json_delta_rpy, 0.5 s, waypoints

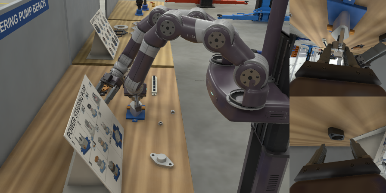R 627 -135 64, 48 60 -64, -78 62 0, 77. L 458 -117 96, 1 -76 -65, 100 1 -1, 41. Base. Camera 392 1104 729, 2 -89 -46, -100 -3 2

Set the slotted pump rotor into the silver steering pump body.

{"right": {"position": {"x": 0.1, "y": 0.2, "z": 0.0}, "rotation": {"roll": -0.1, "pitch": 0.0, "yaw": 0.0}}, "left": {"position": {"x": -0.6, "y": -0.5, "z": -11.8}, "rotation": {"roll": 0.3, "pitch": -0.1, "yaw": 0.0}, "grip": 0.33}, "base": {"forward": -0.1, "left": 0.0, "turn_left": 0.0}}
